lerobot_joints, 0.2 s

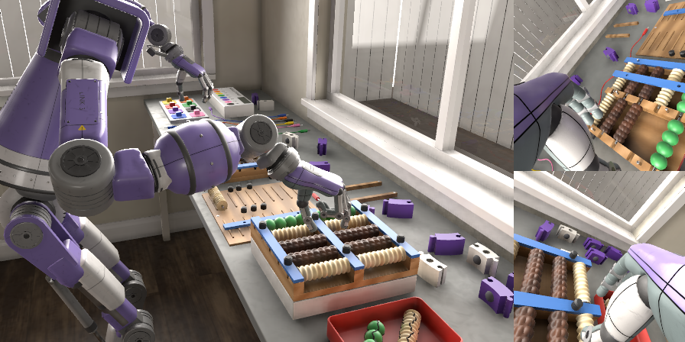R joints -2 55 19 117 28 -60 43, 429 -465 150, 16 -8 -98, 89 -41 18, 27, tips 15 18 124, 15 76 126, 6 44 74, -10 40 66. L joints 58 107 -63 126 96 -25 -14, 350 358 196, 0 0 -100, -86 51 0, 61, tips 15 -9 124, 21 -85 125, 4 -85 125, -12 -85 122. Torso joints 467. Base. Camera 38 -1209 611, 29 87 -39, 95 -32 -1
{"right_j1.pos": -1.6, "right_j2.pos": 55.4, "right_j3.pos": 19.3, "right_j4.pos": 116.9, "right_j5.pos": 27.6, "right_j6.pos": -60.1, "right_j7.pos": 43.1, "right_grip.pos": 28, "right_thumb_x.pos": 15.0, "right_thumb_y.pos": 18.2, "right_thumb_z.pos": 124.2, "right_index_x.pos": 15.3, "right_index_y.pos": 76.0, "right_index_z.pos": 125.8, "right_middle_x.pos": 6.5, "right_middle_y.pos": 43.7, "right_middle_z.pos": 74.4, "right_ring_x.pos": -9.8, "right_ring_y.pos": 40.2, "right_ring_z.pos": 65.8, "left_j1.pos": 58.0, "left_j2.pos": 107.1, "left_j3.pos": -63.0, "left_j4.pos": 126.1, "left_j5.pos": 95.9, "left_j6.pos": -24.8, "left_j7.pos": -14.2, "left_grip.pos": 63, "left_thumb_x.pos": 15.3, "left_thumb_y.pos": -9.2, "left_thumb_z.pos": 124.1, "left_index_x.pos": 20.6, "left_index_y.pos": -84.7, "left_index_z.pos": 125.2, "left_middle_x.pos": 4.1, "left_middle_y.pos": -84.7, "left_middle_z.pos": 125.5, "left_ring_x.pos": -12.3, "left_ring_y.pos": -85.0, "left_ring_z.pos": 121.6, "t1.pos": 466.6, "forward.pos": 0.0, "left.pos": 0.0, "turn_left.pos": 0.0}

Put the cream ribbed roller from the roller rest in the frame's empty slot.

{"right_j1.pos": -5.1, "right_j2.pos": 53.1, "right_j3.pos": 18.9, "right_j4.pos": 126.7, "right_j5.pos": 25.3, "right_j6.pos": -63.4, "right_j7.pos": 43.8, "right_grip.pos": 28, "right_thumb_x.pos": 14.9, "right_thumb_y.pos": 18.3, "right_thumb_z.pos": 124.2, "right_index_x.pos": 15.3, "right_index_y.pos": 76.2, "right_index_z.pos": 125.8, "right_middle_x.pos": 6.5, "right_middle_y.pos": 44.0, "right_middle_z.pos": 74.5, "right_ring_x.pos": -9.8, "right_ring_y.pos": 40.2, "right_ring_z.pos": 65.9, "left_j1.pos": 57.9, "left_j2.pos": 107.0, "left_j3.pos": -63.0, "left_j4.pos": 126.1, "left_j5.pos": 95.9, "left_j6.pos": -24.8, "left_j7.pos": -14.2, "left_grip.pos": 63, "left_thumb_x.pos": 15.3, "left_thumb_y.pos": -8.7, "left_thumb_z.pos": 124.1, "left_index_x.pos": 20.6, "left_index_y.pos": -85.0, "left_index_z.pos": 125.4, "left_middle_x.pos": 4.0, "left_middle_y.pos": -85.4, "left_middle_z.pos": 124.9, "left_ring_x.pos": -12.4, "left_ring_y.pos": -84.3, "left_ring_z.pos": 122.1, "t1.pos": 466.6, "forward.pos": -0.1, "left.pos": 0.2, "turn_left.pos": 0.0}
